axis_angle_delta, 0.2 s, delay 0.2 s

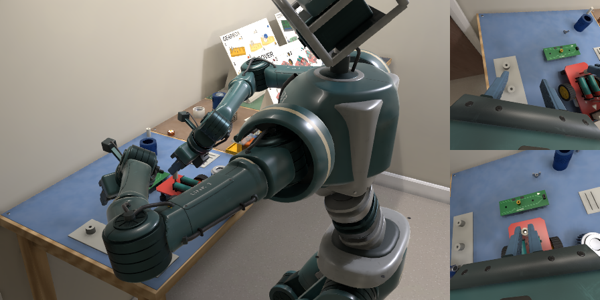R 447 35 101, 64 0 -77, 0 -100 -1, 14. L 452 248 130, 62 -27 -74, -41 -91 -1, 66. Base. Camera -257 911 745, 47 -75 -47, -85 -52 0

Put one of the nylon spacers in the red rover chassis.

right position: 0.0 0.1 -1.0; gripper: 0.7
left position: 0.0 0.0 0.0
base: 0.0 0.0 0.0
